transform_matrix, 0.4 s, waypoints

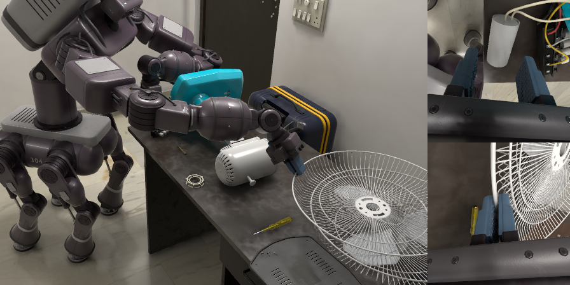R 1030 -361 133, 65 -19 -74, 71 -22 68, 5. L 445 9 63, 7 -8 -99, 65 -76 11, 50. Camera 998 -1502 893, -17 84 -52, 97 22 4
right matrix: 0.290 0.705 0.647 1.030 0.957 -0.217 -0.194 -0.361 0.004 0.675 -0.738 0.133; gripper: 0.005
left matrix: 0.759 0.647 0.071 0.445 0.651 -0.755 -0.079 0.009 0.003 0.106 -0.994 0.063; gripper: 0.050

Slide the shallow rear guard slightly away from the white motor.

right matrix: 0.288 0.709 0.643 1.013 0.957 -0.220 -0.187 -0.349 0.009 0.670 -0.743 0.132; gripper: 0.006
